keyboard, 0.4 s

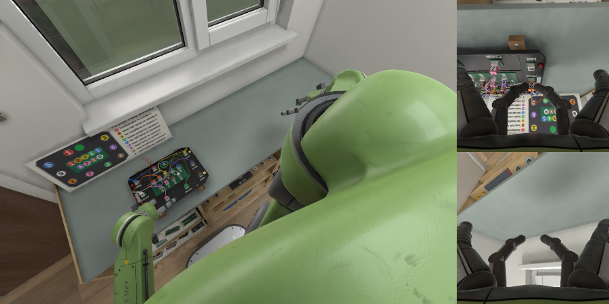R 322 579 539, -7 87 49, -99 0 -14, 126, tips 18 -98 131, 18 104 128, -18 21 146, -18 -22 147. L -307 709 147, -30 88 38, -83 -3 -56, 126, tips 18 99 131, 18 -104 128, -18 -14 147, -18 10 145. Base. Camera 788, 0 87 49, 100 0 0

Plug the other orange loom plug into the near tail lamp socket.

L> f19
